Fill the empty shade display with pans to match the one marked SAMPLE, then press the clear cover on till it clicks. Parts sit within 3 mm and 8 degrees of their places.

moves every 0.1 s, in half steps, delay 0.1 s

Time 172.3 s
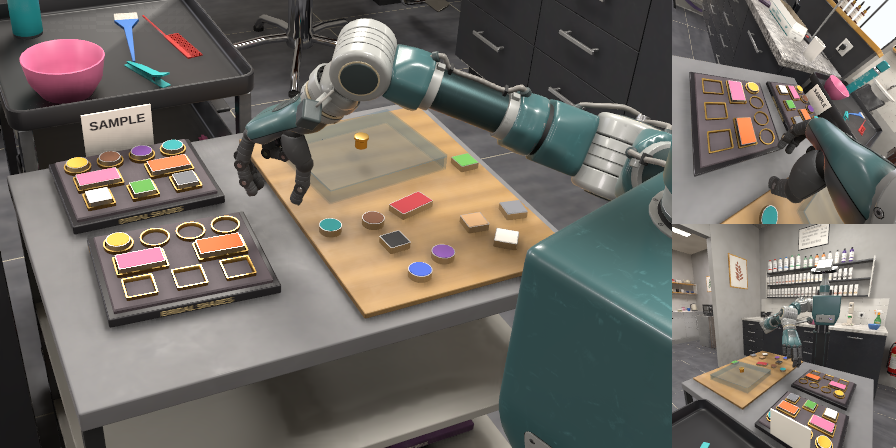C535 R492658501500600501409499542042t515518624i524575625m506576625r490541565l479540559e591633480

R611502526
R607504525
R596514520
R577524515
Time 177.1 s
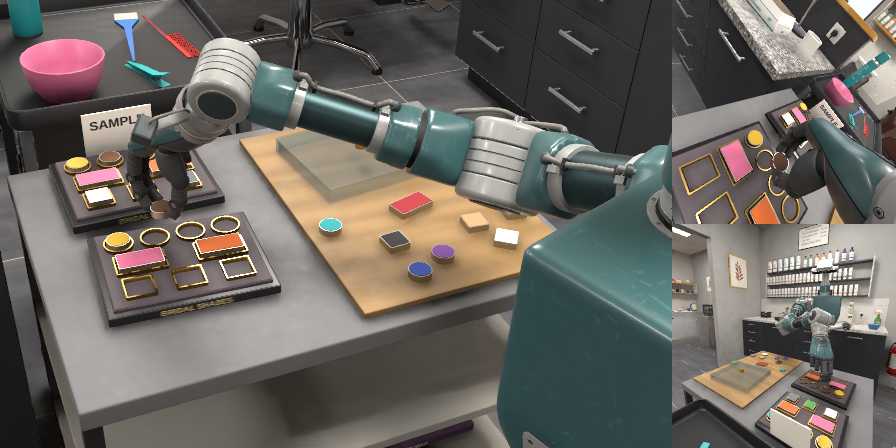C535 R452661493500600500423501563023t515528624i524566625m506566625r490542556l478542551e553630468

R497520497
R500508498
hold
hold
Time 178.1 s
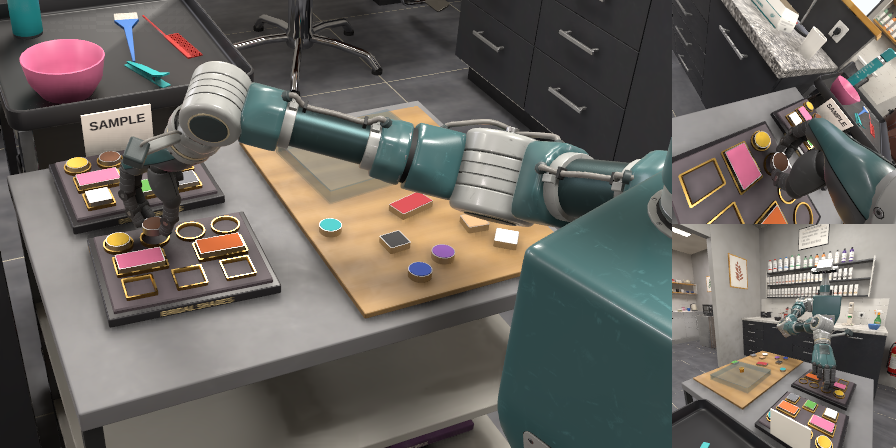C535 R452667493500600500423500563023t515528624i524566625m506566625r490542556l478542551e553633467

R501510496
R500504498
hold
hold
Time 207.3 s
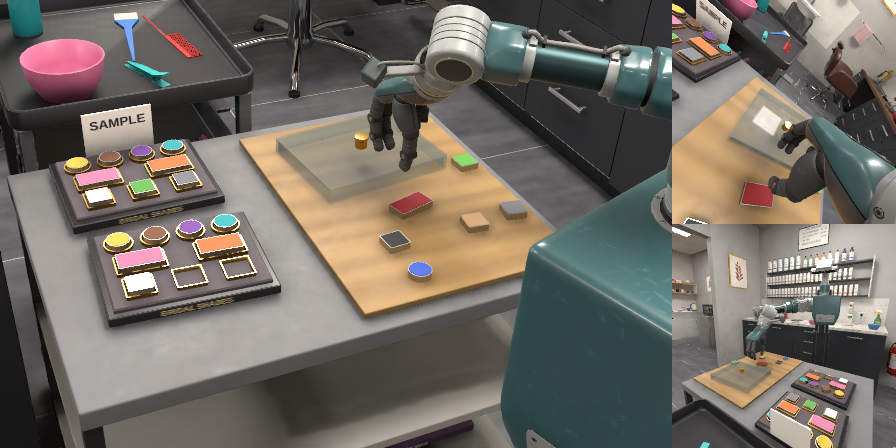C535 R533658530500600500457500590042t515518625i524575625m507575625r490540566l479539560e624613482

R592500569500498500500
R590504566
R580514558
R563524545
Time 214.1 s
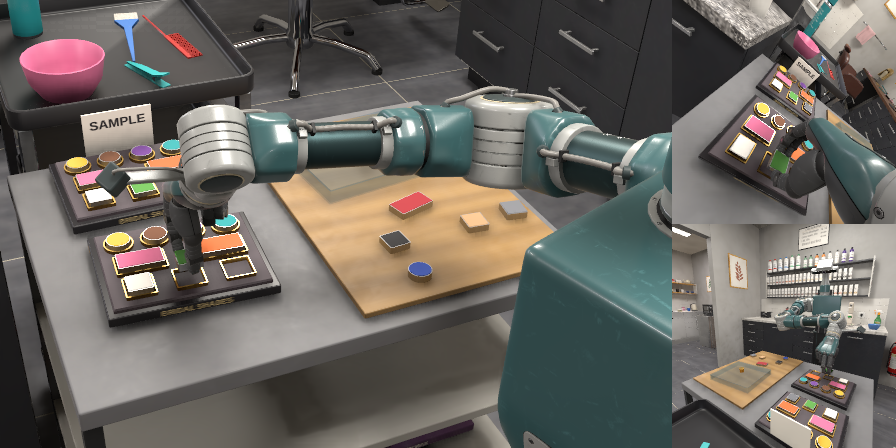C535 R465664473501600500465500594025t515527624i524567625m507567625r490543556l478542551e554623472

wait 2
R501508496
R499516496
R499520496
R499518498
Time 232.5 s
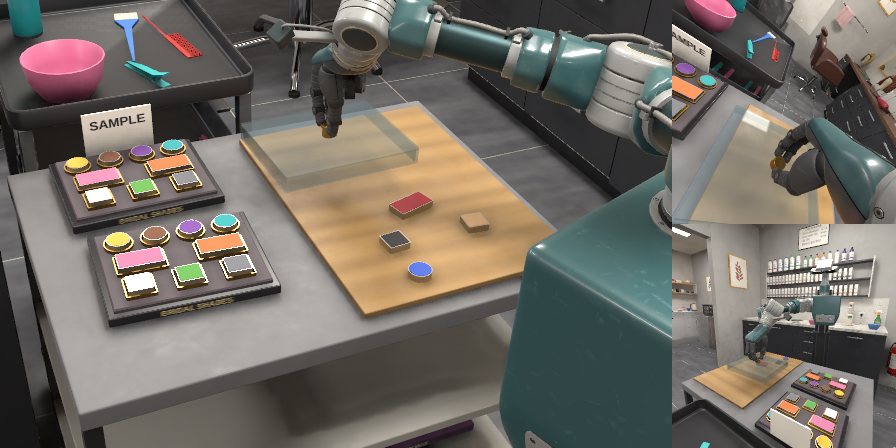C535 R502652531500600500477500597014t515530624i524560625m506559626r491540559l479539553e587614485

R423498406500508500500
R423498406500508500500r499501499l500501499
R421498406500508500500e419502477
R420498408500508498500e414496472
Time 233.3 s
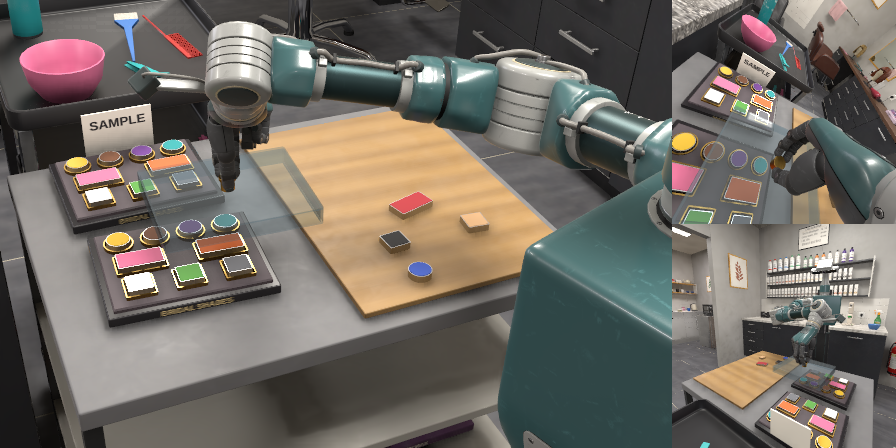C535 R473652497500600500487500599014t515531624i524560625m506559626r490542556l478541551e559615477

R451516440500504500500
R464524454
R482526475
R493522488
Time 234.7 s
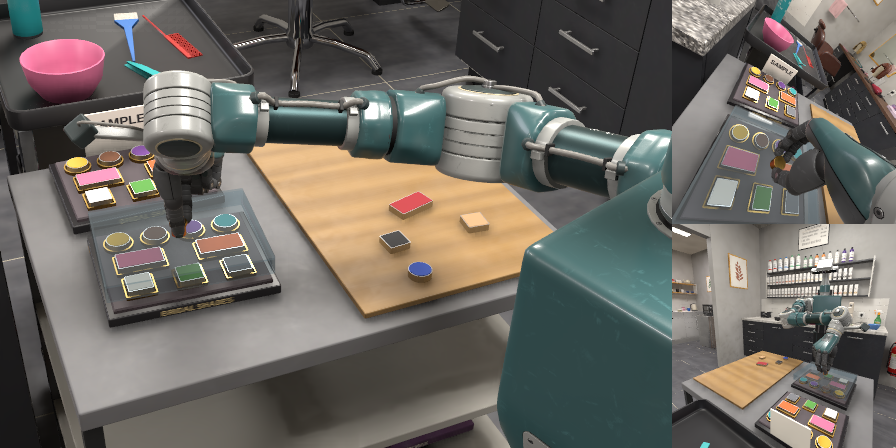C535 R461659484500600500490500599014t515530624i524560625m506559626r490543556l478541551e547619468

R505508495506498508500
R505508495504498507500
R503510495503498505500
R500510498
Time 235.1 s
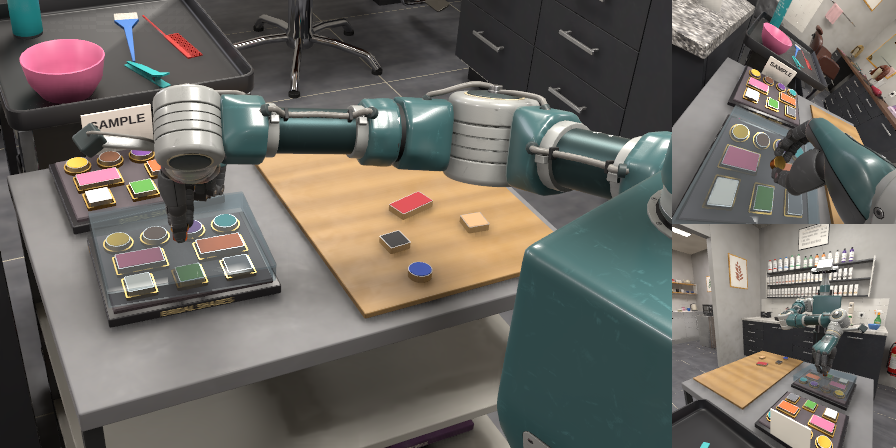C535 R462660483495600503489496599014t515530624i524560625m506559626r490543556l478541551e550621469

R500510498502500500500
R500510498
R501510496
R501510496
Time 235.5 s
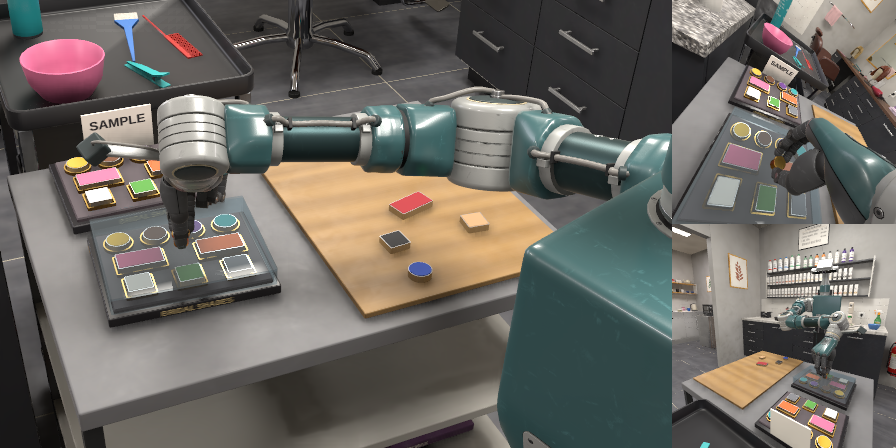C535 R462663484494600504488495599014t515531624i524560625m506559626r490543556l478541551e550622469

hold
R501506496
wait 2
R501500496
R501496496e500492502
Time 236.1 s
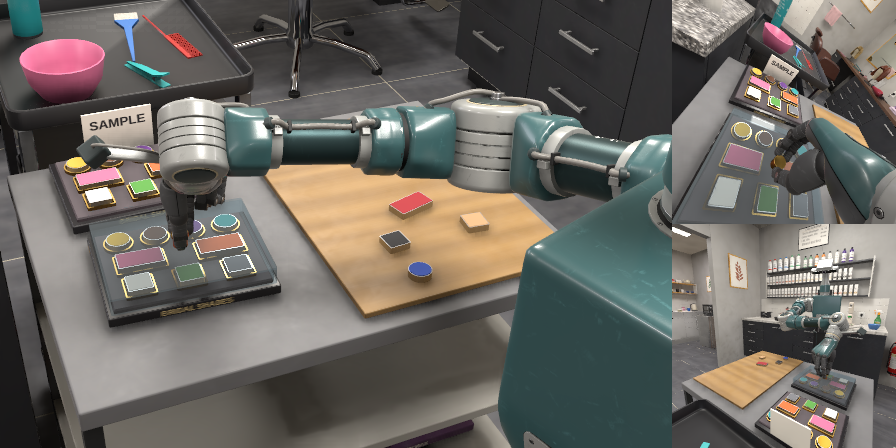C535 R461663484494600504488495599014t515531624i524561626m506559626r490543556l478541551e550623469

R501490496
R501486496
R501484496
R501486496
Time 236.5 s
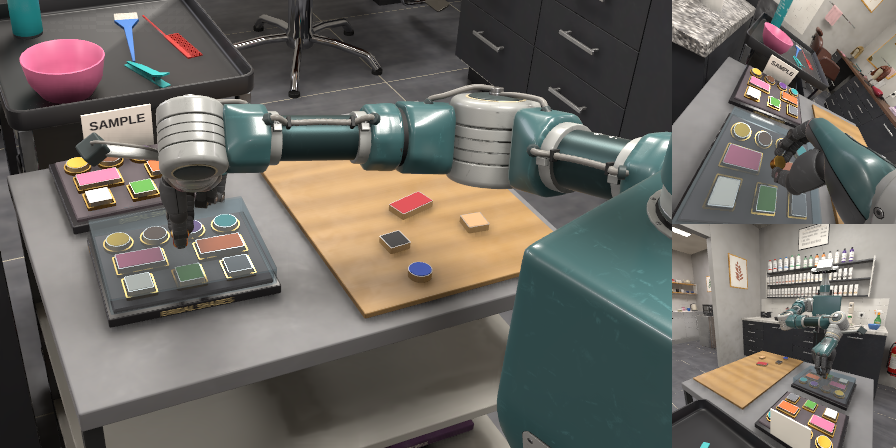C535 R462662484495600504488495599014t515531624i524560625m506559626r490543556l478541551e550621470

hold
hold
hold
hold
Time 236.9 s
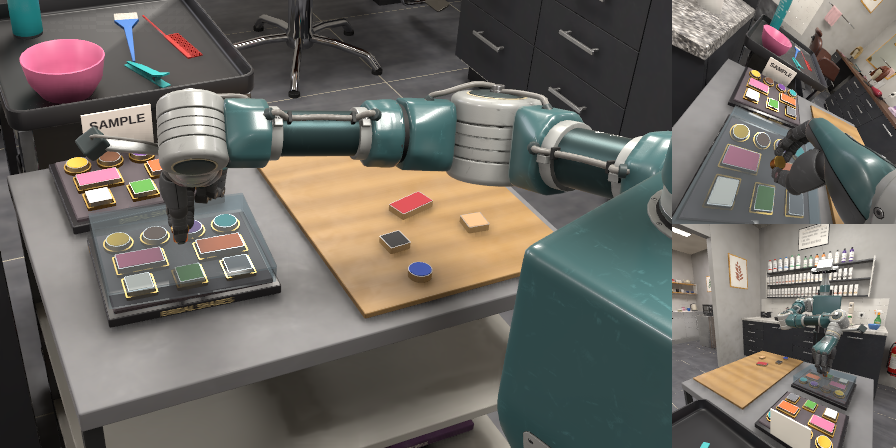C535 R462661483494600504488495599014t515531624i524560625m506559626r490543556l478541551e550621470

Rt501514496m499492496l500501500
hold
hold
R500500498498500500500
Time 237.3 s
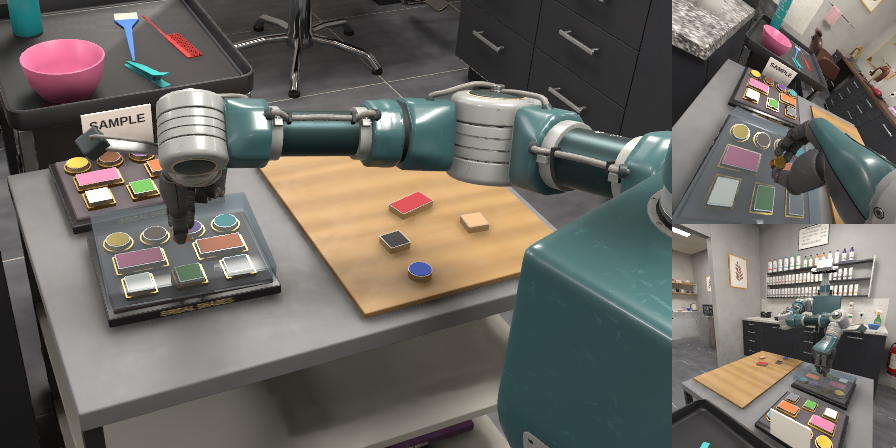C535 R462661483494600504488495599013t515531624i524560625m506559625r490543556l478542551e550621470

R500500500496498499500
R498500501494498499500
R497500503492498498500
R498502501493500496500
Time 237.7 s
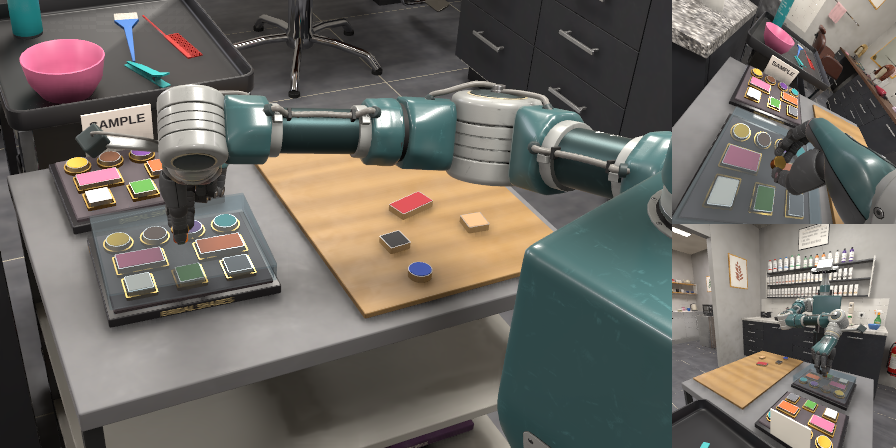C535 R461661484495600501487498599013t515531624i524560625m506559625r490543556l478542551e550621470

R500502500493500496500
R500502498496500499500
R500502498
hold
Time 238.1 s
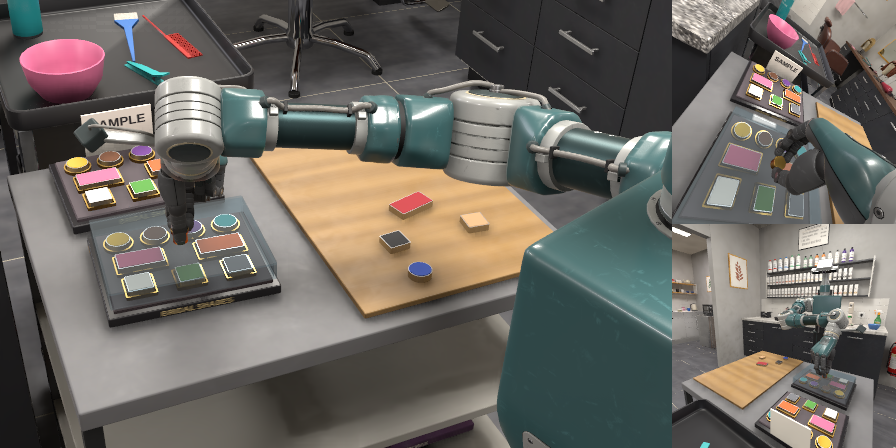C535 R461662484497600497487503599013t515531624i524560625m506559625r490543556l478542551e550621470

R499502498
hold
hold
R501498496
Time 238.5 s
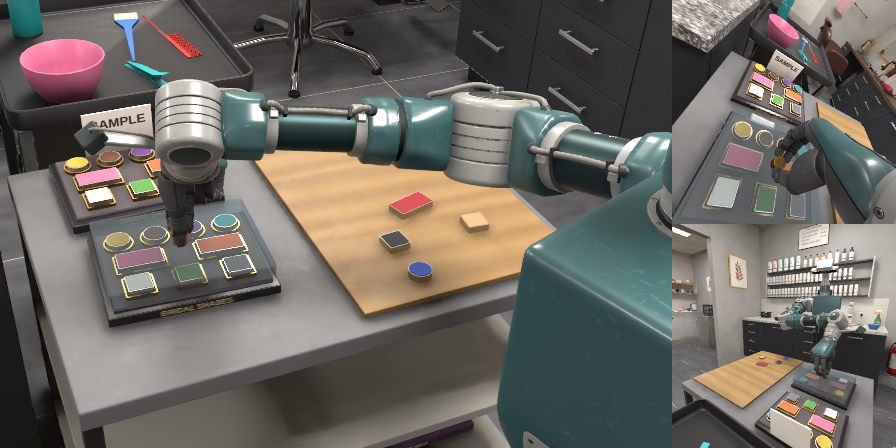C535 R461662484497600497487503599013t515531625i524560625m506559625r490543556l478542551e550621469

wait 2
R500498498
hold
Rt500514496
hold
R500500498
R500506498
R500512498
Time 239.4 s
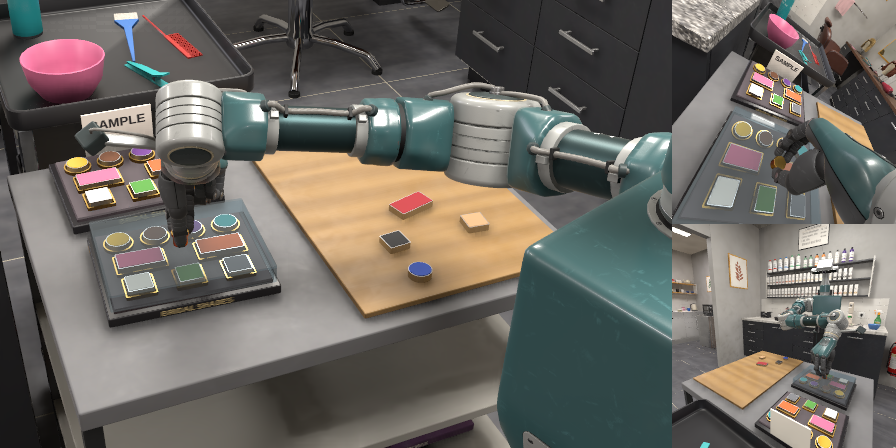C535 R461663484496600497487503599014t515530625i524560625m506559625r490543556l478542551e550621469

R500516498
R500520498
R501524496
R501528496i499494498m500494498
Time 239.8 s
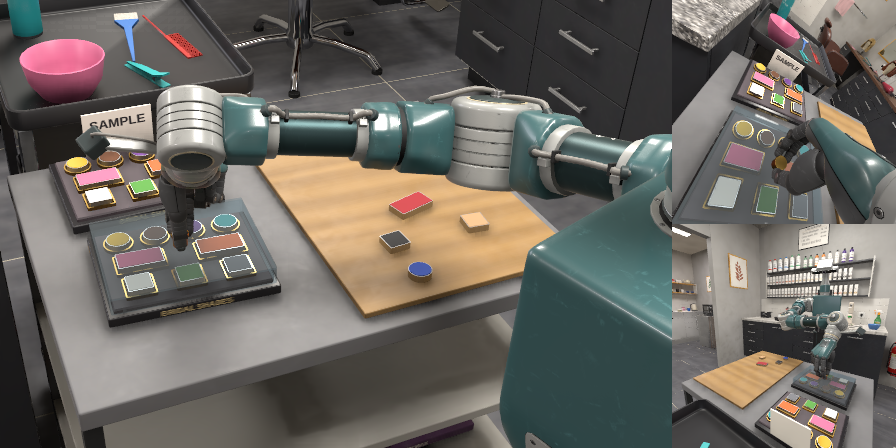C535 R461664484496600497487502599012t514531624i524559625m506557624r490543556l478542551e550622469

R500524498
R500528498
R500530498t502514496i499495499
R502532499
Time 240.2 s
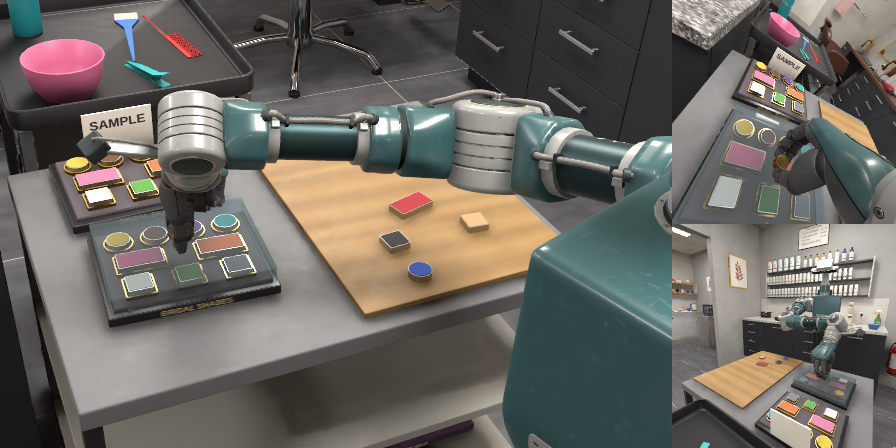C535 R461665484496600497487502599010t514532624i524557624m505556624r490543556l478542551e550623469

R502530499
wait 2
R502520499
R502512499
R500504498
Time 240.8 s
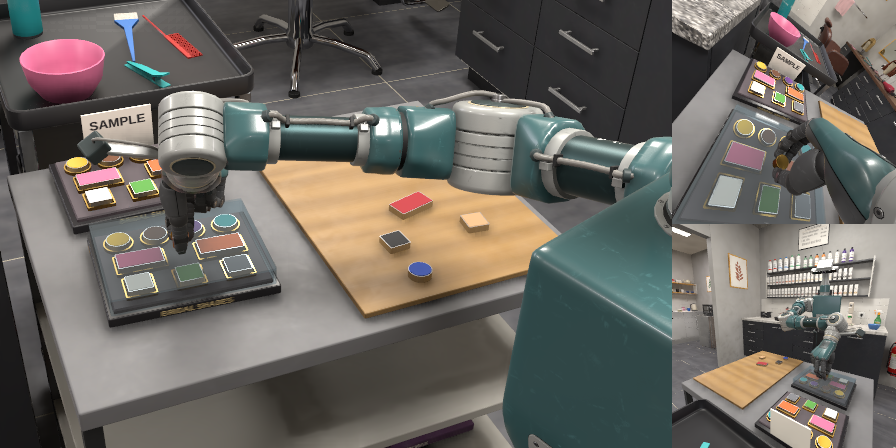C535 R461665484496600497487502599010t514531624i524557625m506556624r490543556l478542551e550623469

R500498498
R500494498
R502490499
hold
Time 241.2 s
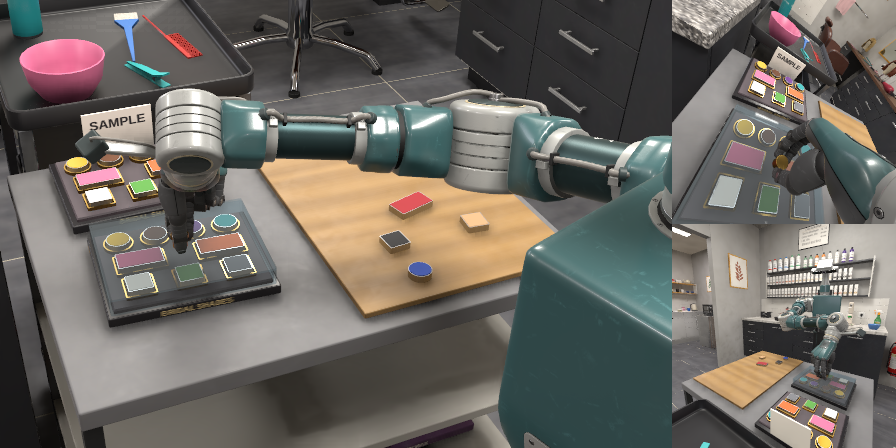C535 R461665484497600497487503599011t514531624i524558625m506556624r490543556l478542551e549623469

hold
R500492498
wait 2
R500496498t501507498i499497499m500497499
R500498498t500501500i500499500m500499500
Rt500499500i500501500m500501500
R500500498t500499500i500502500m500502500
R500500498t500498500i500503500m500503500e498492501
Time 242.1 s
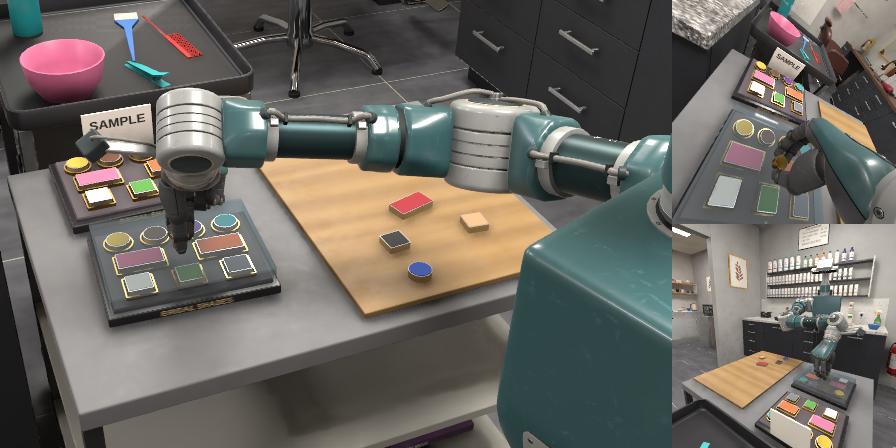C535 R461665484496600497487502599014t515529625i524559626m506557625r490543556l478542551e550623469

R500498498t500498500i500503500m500503500
R500484498t500492499i500509500m500510500r500500503l501498502
R501470496t501487499i500514500m500515500r500499504l500499503
R501448496t501484500i500518500m500519501r500498507l501498506
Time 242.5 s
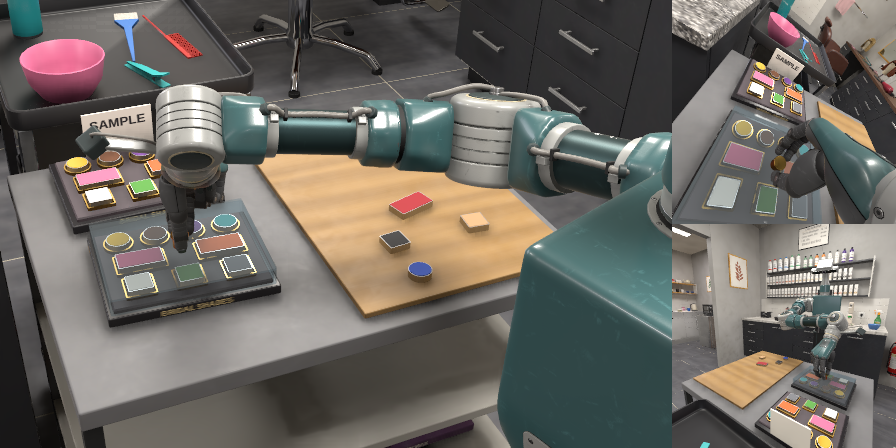C535 R461663484496600497487502599025t514524624i524565625m506564625r490543557l478541552e550621469

R500432494t500483500i500518500m501519500l500499503
R499416489t500483500i500518500m501519500r500500503
R499410481t500487500i500514500m500515500r500500502l501499503
R498416477t500493500m500509500r500500502l501499503e482456498
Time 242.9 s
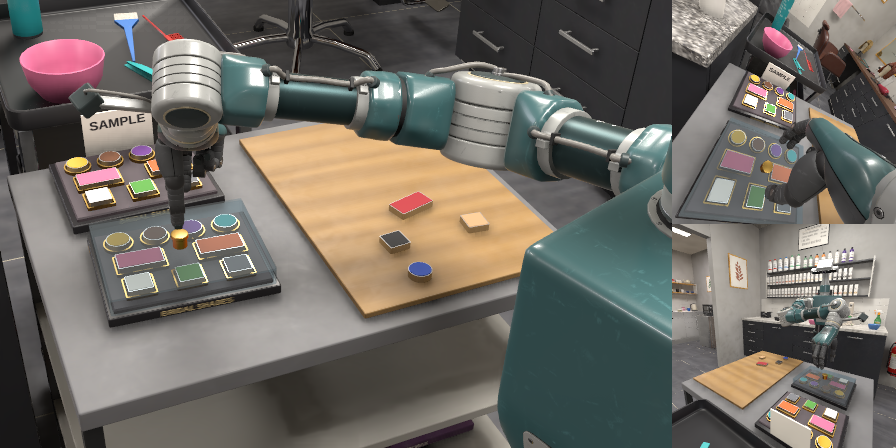C535 R461647483496600497487502599074t515502624i524591626m506591625r490541563l478539556e548614470

R498430477e489448501
R499448481r500500502l500500502e493452502
R501466488r500499501e494468500
R500482492e496482499
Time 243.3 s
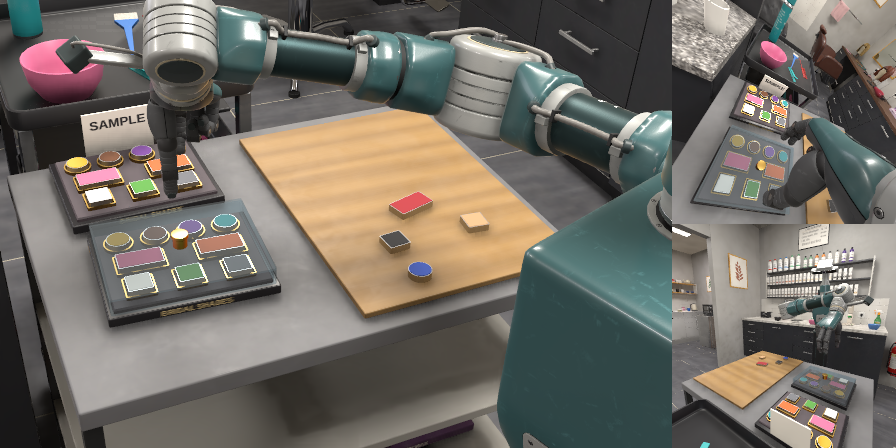C535 R461636479496600497487502599080t515499624i524594626m506594625r490541566l479539560e546605471

Re495494497
hold
hold
hold
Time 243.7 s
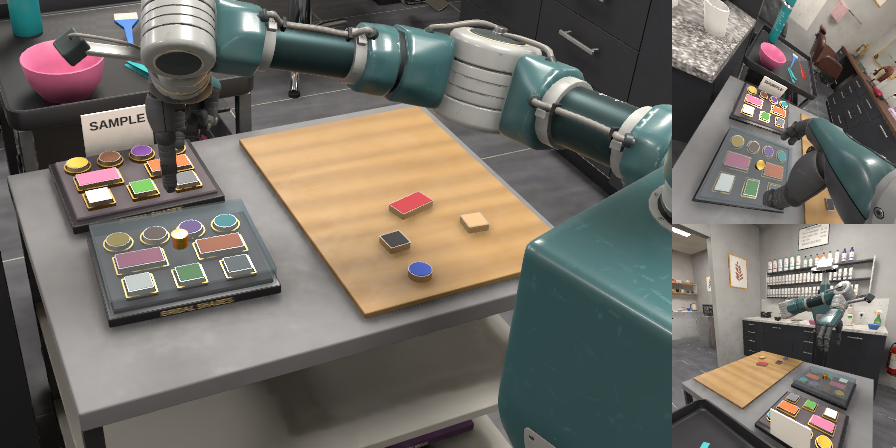C535 R461635479497600497487503599080t515499624i524594626m506594625r490540566l479539560e546604470

hold
hold
hold
hold
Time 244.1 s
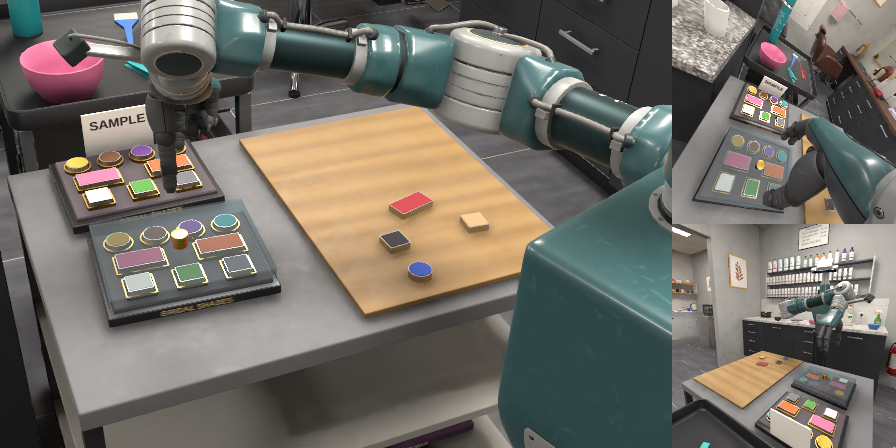C535 R461635479497600497487503599080t515499624i524594626m506594625r490540566l479539560e546604470

hold
hold
hold
hold
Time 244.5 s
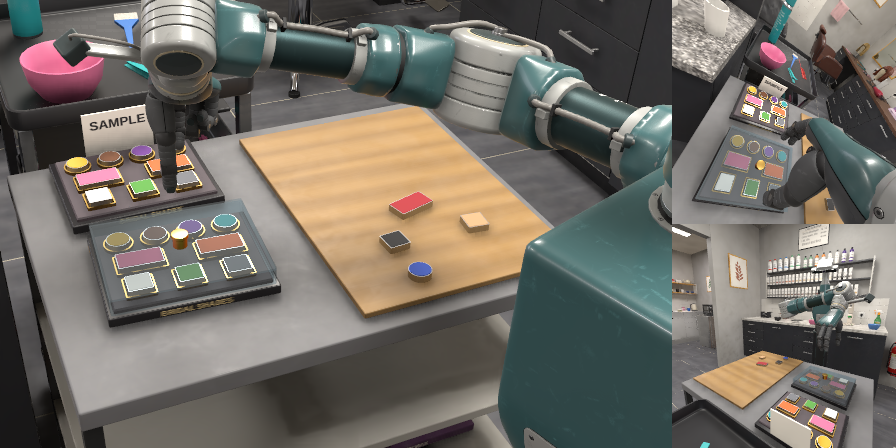C535 R461635479497600497487503599080t515499624i524594626m506594625r490540566l479539560e546604470

done
